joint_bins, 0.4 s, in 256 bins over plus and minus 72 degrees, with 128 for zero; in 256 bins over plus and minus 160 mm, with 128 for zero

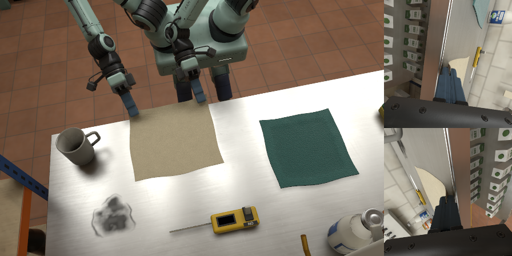R joints -49 -30 -64 142 -13 -5 -125, 317 -279 23, 80 25 -55, -57 -1 -82, 2. L joints -60 32 -3 128 -100 68 46, 316 -64 22, 86 15 -49, 50 0 87, 2. Torso joints 262. Camera 894 -147 820, -51 4 -86, 19 98 -7

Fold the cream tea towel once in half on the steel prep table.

129 128 130 128 128 129 128 1 128 127 128 128 129 128 127 0 128
